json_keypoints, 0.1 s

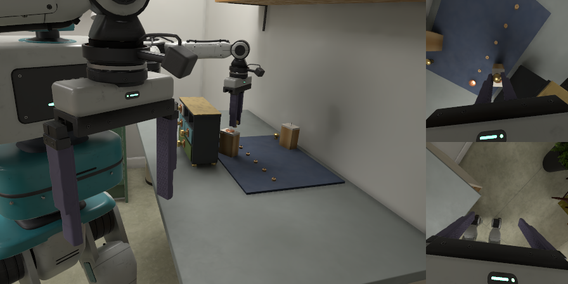R 429 -96 261, 0 0 -100, 0 -100 0, 128. L 85 639 138, 1 0 -100, 14 -99 0, 23. Base. Camera 735 -311 497, -58 73 -36, 77 63 6
{"right": {"points": [428.8, -96.4, 381.4, 429.0, -22.2, 261.6, 428.9, -170.2, 261.2]}, "left": {"points": [83.8, 638.9, 258.5, 87.7, 618.0, 138.4, 81.6, 660.8, 138.5]}, "base": [0.0, 0.0, 0.000]}

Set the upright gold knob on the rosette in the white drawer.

{"right": {"points": [429.2, -96.2, 380.9, 429.4, -22.0, 261.0, 429.3, -170.0, 260.7]}, "left": {"points": [70.6, 636.9, 257.5, 73.8, 620.7, 137.5, 68.0, 652.3, 137.4]}}
